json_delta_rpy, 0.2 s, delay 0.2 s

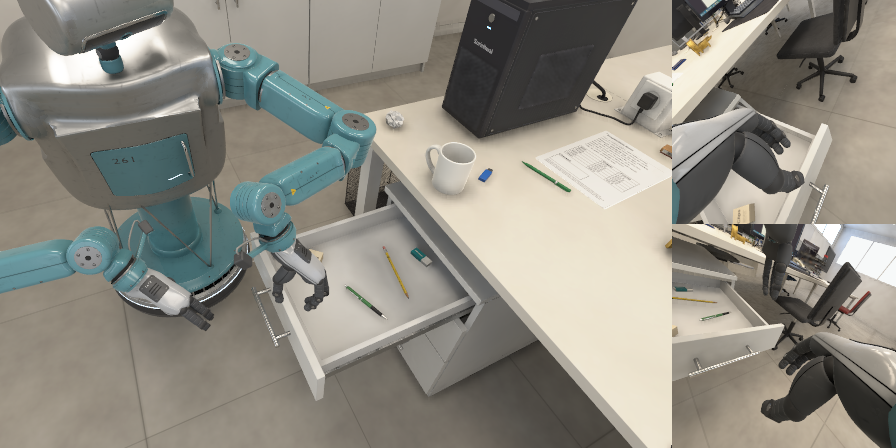R 546 5 630, -7 31 -95, 88 46 8, 53, tips 15 13 124, 21 81 125, 4 81 125. L 644 182 693, 3 -26 -97, -48 -85 21, 40, tips 15 -19 124, 21 -74 125, 4 -74 125. Camera 1043 30 1367, -59 34 -73, 44 90 6

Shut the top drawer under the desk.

{"right": {"position": {"x": 14.7, "y": -46.5, "z": 1.0}, "rotation": {"roll": 0.1, "pitch": 0.0, "yaw": -2.9}}, "left": {"position": {"x": -8.9, "y": -29.2, "z": -37.3}, "rotation": {"roll": 5.0, "pitch": -1.7, "yaw": -3.2}}}
